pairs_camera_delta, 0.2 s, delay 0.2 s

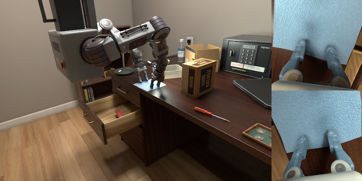R 122 -33 1109, -13 73 67, 85 -26 45, 36. L 54 -71 1207, 28 95 9, -81 29 -51, 37. Base. Camera 1194, -7 -91 -40

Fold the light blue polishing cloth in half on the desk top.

R: position x=-1 y=+3 z=+0 grip=-1 | L: position x=-1 y=+3 z=+1 rotation rx=+0.4 ry=-0.1 rz=+0.2 grip=-3 | base forward=+0 left=+0 turn_left=+0.0
